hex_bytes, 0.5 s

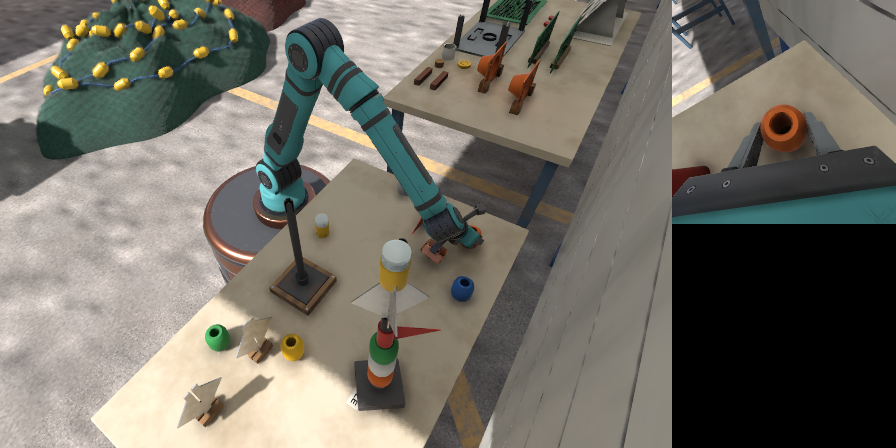R 383 934 759, 58 72 39, 56 0 -83, 57. Camera 981, -3 75 66, 100 4 0

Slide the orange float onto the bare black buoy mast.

94673930271A7FE8FA873
